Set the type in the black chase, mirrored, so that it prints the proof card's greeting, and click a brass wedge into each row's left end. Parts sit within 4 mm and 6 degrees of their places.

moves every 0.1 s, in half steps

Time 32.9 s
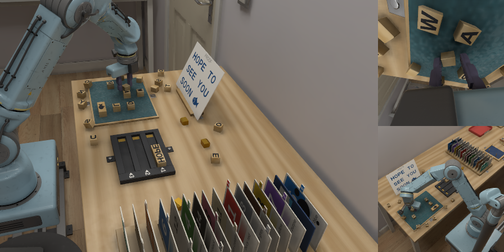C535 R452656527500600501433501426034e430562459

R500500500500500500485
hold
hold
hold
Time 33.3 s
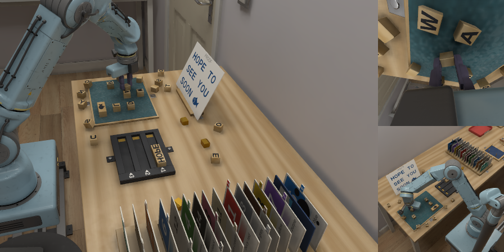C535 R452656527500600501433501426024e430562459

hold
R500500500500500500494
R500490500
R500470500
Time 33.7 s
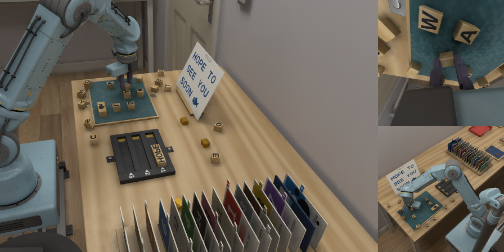C535 R452655527500600501433501426023e430562459

R504454486500502500500
R516448461500508500500
R529456432500512500500
R538478407498516499500e480472438
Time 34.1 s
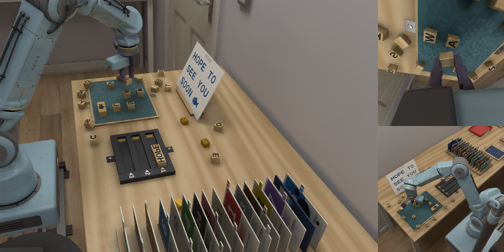C535 R457645516500600501428501430023e425556451

R546492389498520499500e482476434
R550498382499522502500
R549500379499522502500
R549502379500522500500
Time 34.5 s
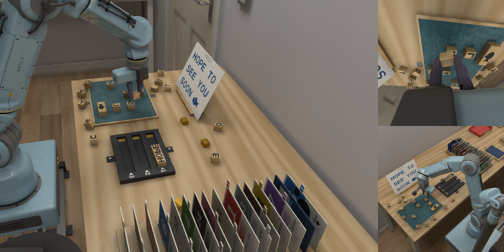C535 R466644493500600501419500441023e420551438

R549500379498522499500
R551500378498522499500
R550500380500522500500e496496456
R548502381500522500500e502500457
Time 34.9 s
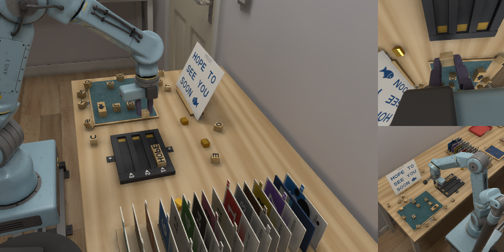C535 R476644466500600501410500456023e417549428

R544506395500520500500e508504464
R537514414498516499500
R526524437498510499500
R514530465500506500500
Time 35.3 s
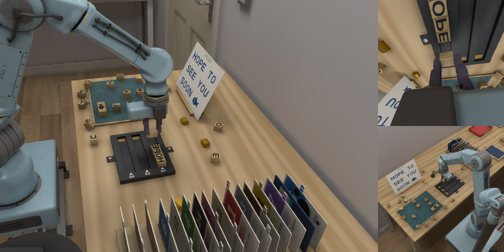C535 R484647446500600500406500467023e420551422

R507526485
hold
hold
R500500500
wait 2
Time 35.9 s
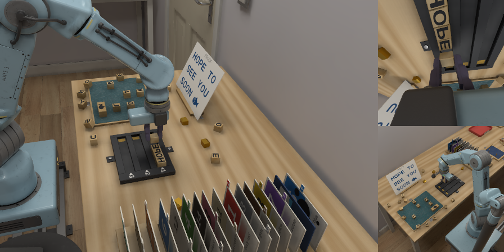C535 R485651444500600500405500468023e422552421

hold
R501508498499502502500
R501518498
R501524498
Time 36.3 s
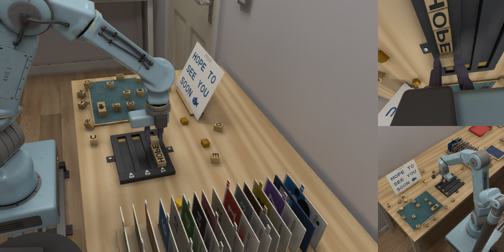C535 R485654444499600500405499469023e423552421

R500524500
R501518498
R500512496
hold
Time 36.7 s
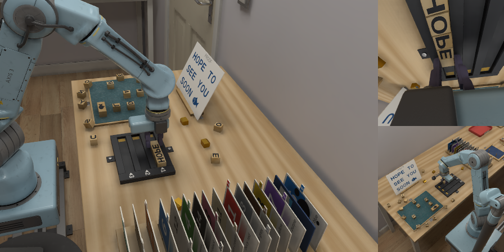C535 R485657444500600500405500469023e426554420

hold
R501500498
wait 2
R501500498498500499510
R501500498498500499507
R500500500500500500500
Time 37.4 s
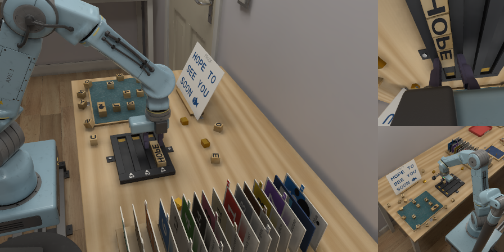C535 R485657443500600499405500469029e426554421

hold
R502494501
R502480501
R502466514500502500500
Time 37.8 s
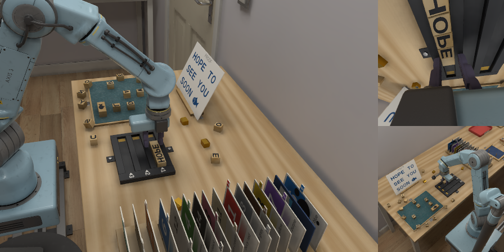C535 R486655443500600500405500469030e425553421

R502454534500504500500
R504460563500508500500
R504478592500512500500
R507492615500514500500e528514539
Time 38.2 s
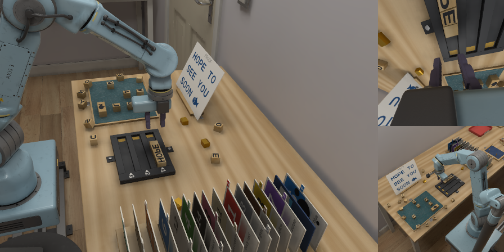C535 R487647457500600499403500475030e424552426

R507498624500516500500
R506500626503518499500
R506500626503516499500
R506498626500516500500
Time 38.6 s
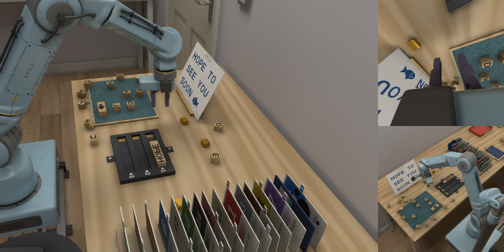C535 R488647484500600500401500487030e432557438

R507500629500516500500
R506500630502518501500e535542573
R507500624503518499500e530546573
R507504615501514498500e525546575
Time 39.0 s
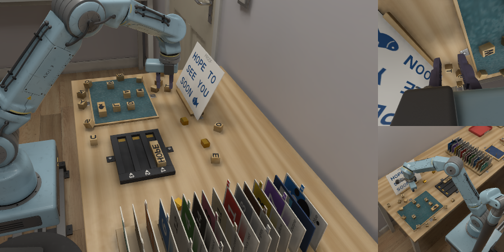C535 R490647513500600500400500501030e439567455

R504512597500512500500
R505520571502510501500
R503528541
R501522518501502498500
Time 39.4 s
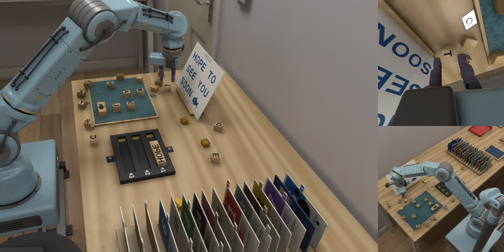C535 R491651529500600500400500508030e443575467

R500512504
hold
hold
hold
hold
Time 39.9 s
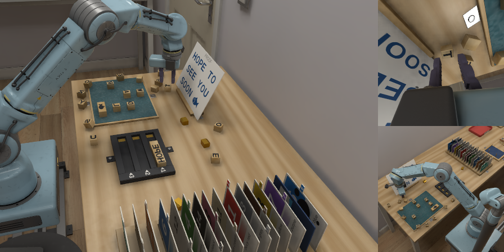C535 R491653530500600500400500508030e443576468

R502512501500498500500
R502524501500496500500
R502526501
R502520501
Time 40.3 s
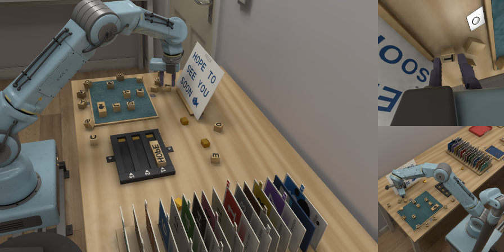C535 R491657530500600500400500506030e444577468

R500514500
R500508500
R500504500
hold
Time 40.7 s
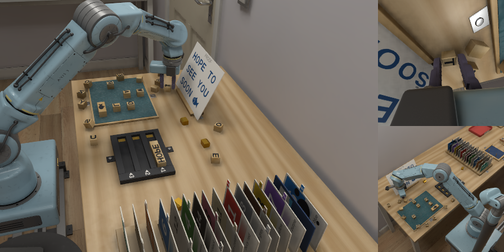C535 R491659530500600500400500507030e444578469

hold
hold
R500500500500500500489
hold
hold
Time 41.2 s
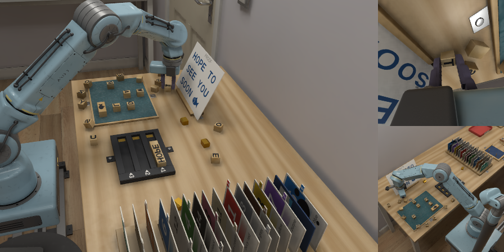C535 R491659530500600500400500506024e444578469

hold
hold
R500500500500500500494
R500490500
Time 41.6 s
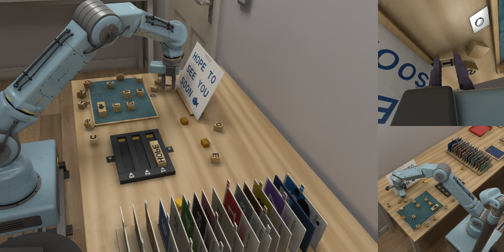C535 R491659530500600500400500506023e444578469

R500472500
R498454490500488500500
R496440476500470500500
R494444455500448500500e492466450
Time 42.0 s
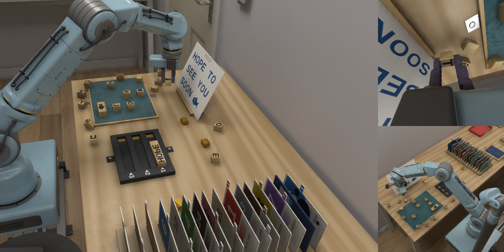C535 R491649527500600500400500495023e442573465

R489464438500424500500e494466436
R488484424498408499500e493466429
R487494422498404499500
R488500420498402499500
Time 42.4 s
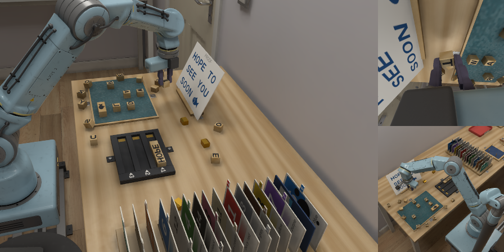C535 R488644512500600500423500436023e440566450

R487502422497402501500
R487502422497402501500
R487502422500402500500e490482430
R488500420500402500500e489484427
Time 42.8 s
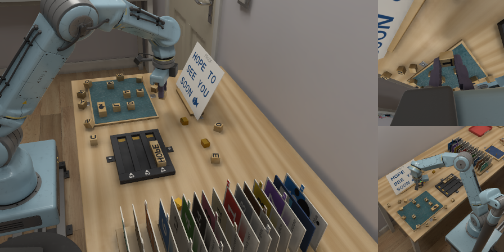C535 R485645494500600500488500401023e438561435

R488500424498406499500e485488436
R488500426498408499500e482488439
R488500424498406499500e482490439
R490502425497408501500e482492439
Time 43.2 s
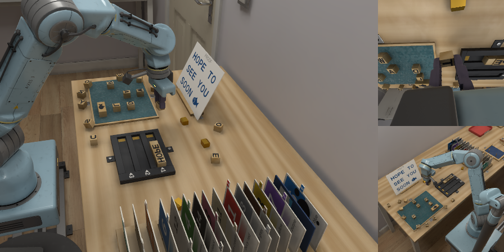C535 R483644477500600500556500417023e434558421

R488502424497408501500e480494438
R488500424499408502500e479496435
R489500427500408500500e478500437
R489504427500408500500e479504435
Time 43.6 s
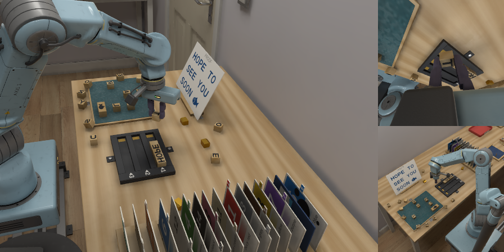C535 R480644461500600500596500474023e429558407

R489514429499412502500e485508436
R490524436499420502500e494514440
R493530457500448500500
R498528481500478500500
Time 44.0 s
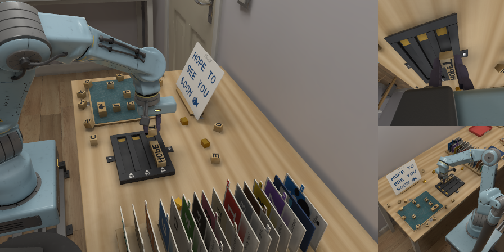C535 R478648448500600500597500526023e427560395

R501516494498492499500
hold
R500500500500500500500
hold
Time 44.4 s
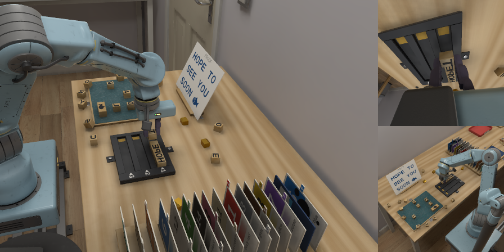C535 R478651447500600500595500532023e428561395

hold
R499500502
R500508504
R502518505
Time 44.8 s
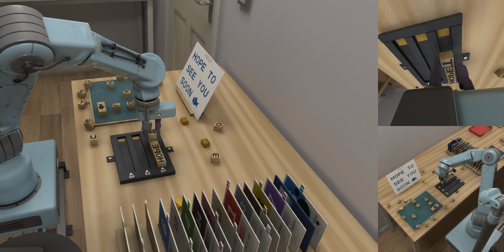C535 R478652448500600500595500532023e429561395

R503522503
R502520501
R501516498
R502512496
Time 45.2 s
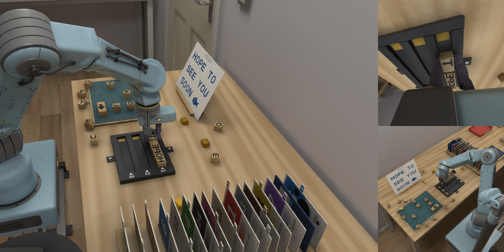C535 R478656447500600500595500532023e431563395

R502508496
hold
hold
hold
R500500500
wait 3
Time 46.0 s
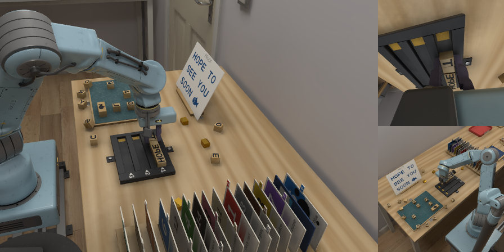C535 R478657447500600500595500532023e432563395

R500500500500500500510
R500500500500500500507
hold
hold
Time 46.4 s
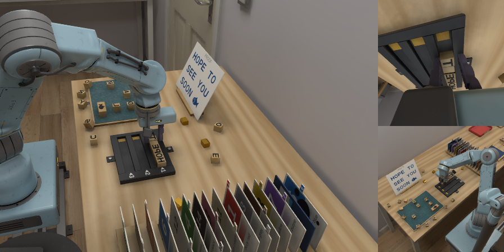C535 R478657447500600500595500532030e432563395

R500496500
R498484499
R498464499
R502440501500502500500
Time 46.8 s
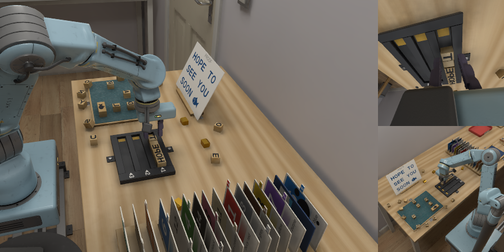C535 R478651447500600500595500531030e429561395

R516430509500508500500
R544440524500522500500
R575458539502534501500e547516532
R597480549502546501500e576534541
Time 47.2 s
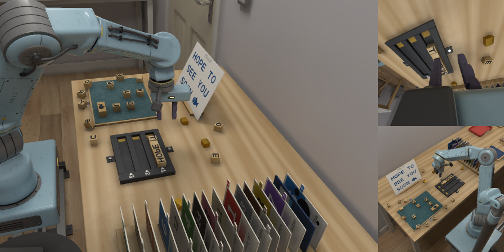C535 R487640452500600500599500517030e430560400

R611494555500554500500e589546556
R616498559500554500500e588554567
R615502557501554498500e584558571
R604510552501550498500e574560569
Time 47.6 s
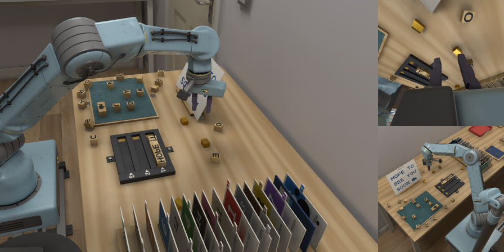C535 R515639465500600500596500471030e449571413

R586524542500542500500e564560562
R565546532500532500500e553556544
R542556519501520498500
R520552509
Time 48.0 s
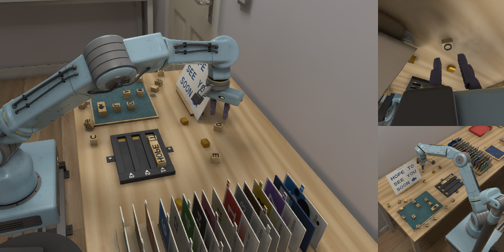C535 R527648471499600500588501453030e461583423

R508536502498502499500
R502518501
hold
hold
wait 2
